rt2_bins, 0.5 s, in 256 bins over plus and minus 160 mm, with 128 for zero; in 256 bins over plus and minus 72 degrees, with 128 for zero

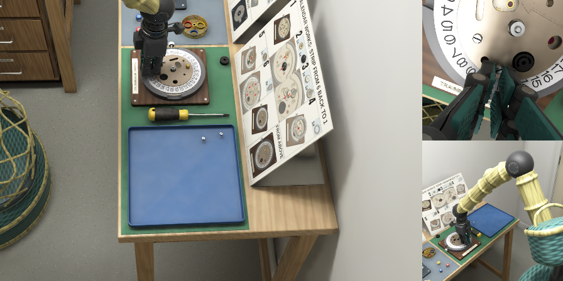R 649 -256 56, -8 0 -100, -1 -100 0, 8. Camera 477 -1299 1396, 18 50 -85, 97 -23 7

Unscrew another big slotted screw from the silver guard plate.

0 135 117 128 129 128 230 255
